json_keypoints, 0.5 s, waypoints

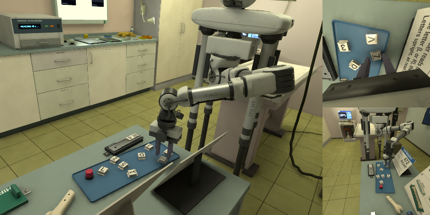R 667 -52 39, 0 -1 -100, -12 99 -1, 35. Camera 1306 279 552, -80 -44 -41, -52 85 8
{"arm": {"points": [666.2, -50.8, 158.5, 670.0, -78.9, 38.8, 663.6, -24.5, 38.3]}}

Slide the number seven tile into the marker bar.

{"arm": {"points": [666.1, -51.2, 144.6, 670.1, -79.2, 24.8, 663.3, -24.9, 24.3]}}
